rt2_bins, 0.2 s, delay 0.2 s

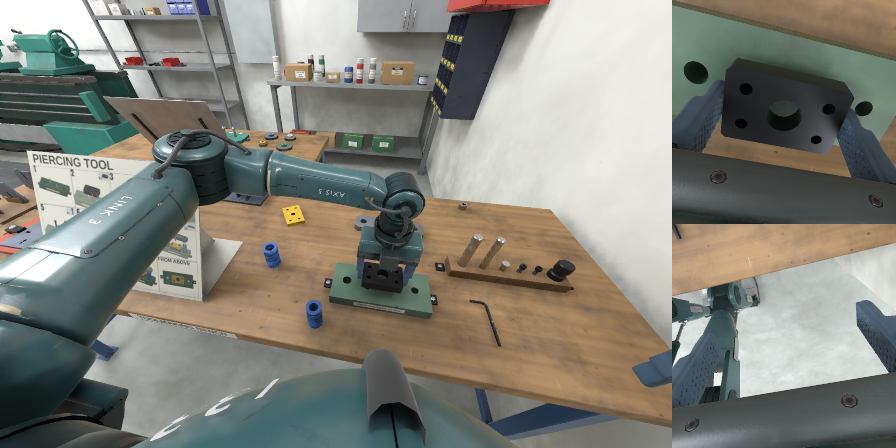R 256 -395 168, 0 0 -100, 0 -100 0, 110. L 417 -33 65, 0 0 -100, 0 -100 0, 86. Base. Head 10 42. Camera 112 15 475, 73 13 -66, 18 -98 0

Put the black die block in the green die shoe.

0 128 128 128 128 128 128 0 128 128 124 128 128 128 81 128 128 128 128 128
